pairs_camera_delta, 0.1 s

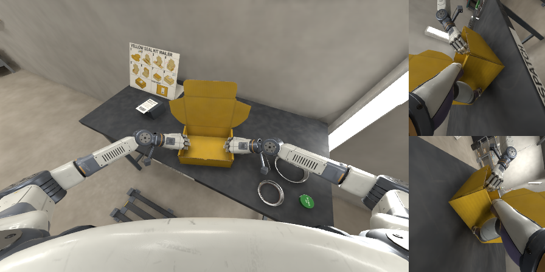R 137 75 721, -18 16 97, -98 -11 -17, 4, tips 14 37 123, 18 55 124, 4 56 124, -12 57 121, -29 59 109. L -117 58 732, 21 17 96, -98 -2 22, 5, tips 15 -42 122, 21 -61 124, 4 -63 123, -12 -63 121, -27 -65 109. Base. Head 0 54. Camera 648, 0 -59 -80

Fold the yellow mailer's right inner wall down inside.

R: position x=+0 y=+6 z=+10 rotation rx=+1.4 ry=-0.7 rz=-0.2 grip=-3 thumb thumb_x=+6 thumb_y=+32 thumb_z=-16 index index_x=+1 index_y=-17 index_z=-7 middle middle_x=+0 middle_y=-6 middle_z=-3 ring ring_x=+0 ring_y=-4 ring_z=-2 little little_x=+2 little_y=-2 little_z=+0 | L: position x=+3 y=+16 z=+17 rotation rx=+0.9 ry=+0.2 rz=+0.6 grip=-5 thumb thumb_x=+3 thumb_y=-16 thumb_z=-7 index index_x=-1 index_y=+7 index_z=-2 middle middle_x=+0 middle_y=+1 middle_z=+0 ring ring_x=+0 ring_y=+2 ring_z=-1 little little_x=+0 little_y=+1 little_z=+0 | base forward=+0 left=+0 turn_left=+0.0 | head pan=+0.1 tilt=-0.1
